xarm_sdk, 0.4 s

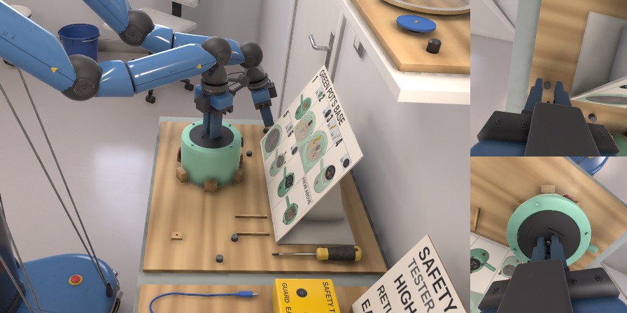R 557 104 139, 0 0 -100, -78 63 0, 13. L 697 330 59, 33 7 -94, 18 -98 -1, 25. Base. Camera 710 -992 870, -6 81 -59, 99 13 7
right.set_servo_cartesian([557.4, 104.1, 139.0, -179.9, 0.1, -129.1])
right.set_gripper_position(114)
left.set_servo_cartesian([697.0, 329.6, 58.9, -179.7, -20.0, 10.5])
left.set_gripper_position(224)
base.move(0.0, 0.0, 0.0)

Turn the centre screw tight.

right.set_servo_cartesian([557.6, 104.4, 148.1, -179.9, 0.1, -97.4])
left.set_servo_cartesian([696.9, 329.6, 59.0, -179.7, -20.0, 10.5])
base.move(-0.1, 0.1, 0.0)
